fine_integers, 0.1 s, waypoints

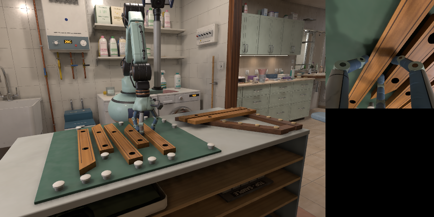R 477 -105 27, 1 0 -100, -2 -100 0, 54, tips 0 -36 148, 29 20 147, -28 20 147. Base. Camera 1226 -371 294, -88 42 -21, 44 90 -3
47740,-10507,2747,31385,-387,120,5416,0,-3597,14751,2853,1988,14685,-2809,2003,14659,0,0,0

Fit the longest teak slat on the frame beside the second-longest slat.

48178,-9608,6747,31353,-316,14,3967,0,-1218,13901,2322,349,14266,-2160,348,14212,0,2,0
